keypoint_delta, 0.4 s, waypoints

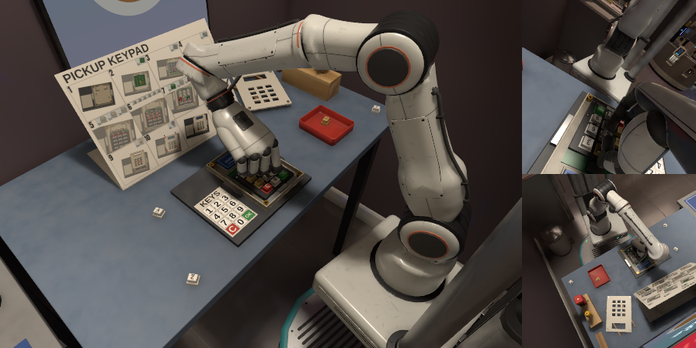R 0 645 622, 8 100 2, 71 -4 -71, 2, tips 24 50 154, 25 83 158, 9 64 89, -15 61 80, -31 59 72. Base. Camera 1542, 1 73 69, 100 -1 0

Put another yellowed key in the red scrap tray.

R497485497493499507505499494t500494501i499508499m500498510r501496505l500498505 B500500500
